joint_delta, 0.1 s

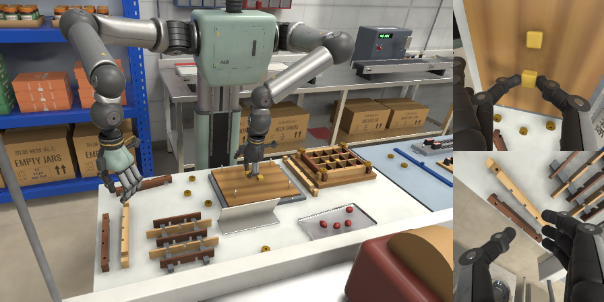R joints 117 62 -132 90 -72 12 66, 519 -476 173, 0 0 -100, 64 76 0, 36, tips 0 -27 145, 23 26 147, 0 26 147, -23 26 147. L joints 97 2 -121 101 -57 12 8, 383 -25 73, -19 0 -98, 98 0 -19, 18, tips 0 19 145, 23 -87 140, 0 -17 147, -23 -87 140. Torso joints 783. Base. Camera 1255 -424 713, -82 29 -50, 31 95 4

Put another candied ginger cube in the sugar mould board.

R500501500500500500499499t500500500i500500500m500500500r500500500 L496500498498502497500486t500496499i500500500m500508498r500500500
